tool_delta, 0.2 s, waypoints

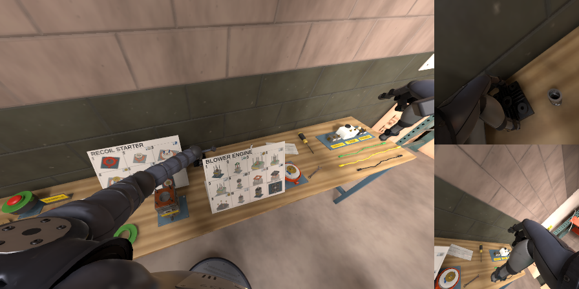R 422 212 307, 14 87 48, 23 -50 84, 70, tips 15 -13 123, 15 101 125, 6 43 74, -10 40 66, -22 39 59. L -116 759 588, 5 100 1, 25 0 -97, 82, tips 15 1 125, 24 -96 125, 6 -96 125, -10 -43 56, -22 -42 51. Base. Camera 1626, 0 72 69, 100 0 0

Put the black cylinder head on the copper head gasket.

R500500500i500504498m500500500r500500499l500500500 L500501490500500500485t502462498i499521501m499519499r500500500l501501501
